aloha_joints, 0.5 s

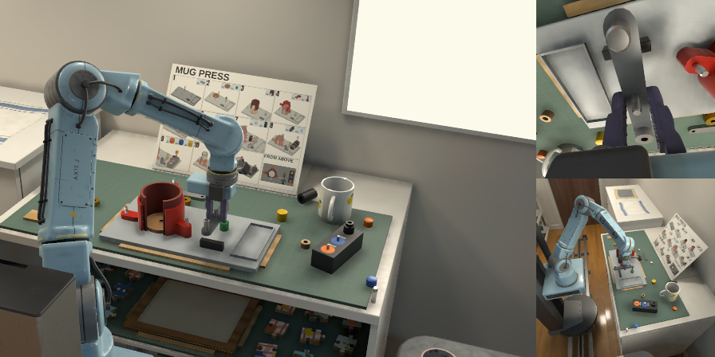R joints -30 35 -70 111 18 72 104, 472 -143 954, -1 0 -100, 1 100 0, 21. Torso joints 442. Base. Camera -823 -572 1762, 86 22 -46, 27 -96 5
[-0.526, 0.619, -1.219, 1.945, 0.308, 1.265, 1.822, 0.29, 0.442, 0.000, 0.000, 0.000]

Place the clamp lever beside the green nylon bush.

[-0.525, 0.622, -1.216, 1.952, 0.315, 1.256, 1.819, 0.00, 0.442, 0.000, 0.000, 0.000]
